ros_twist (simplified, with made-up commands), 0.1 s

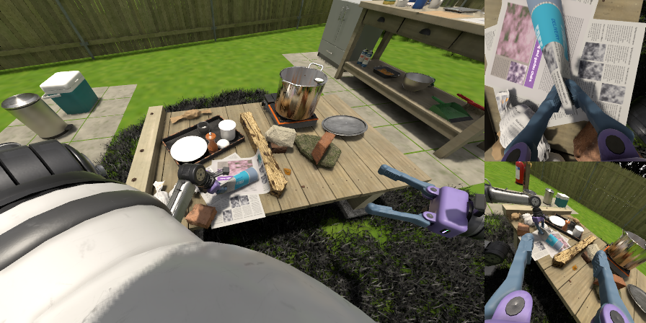R 434 -114 370, 8 97 -22, 99 -5 14, 100. L 359 318 70, 42 -16 -89, -36 -93 0, 1. Camera 104 42 693, 53 35 -77, 55 -83 0

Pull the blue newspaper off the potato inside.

right_twist: {linear: {x: 0.000, y: 0.000, z: 0.000}, angular: {x: 0.00, y: 0.00, z: 0.00}}
right_gripper: {position: 0.100}
left_twist: {linear: {x: 0.003, y: 0.000, z: 0.118}, angular: {x: 0.09, y: 0.35, z: 0.03}}
left_gripper: {position: 0.000}
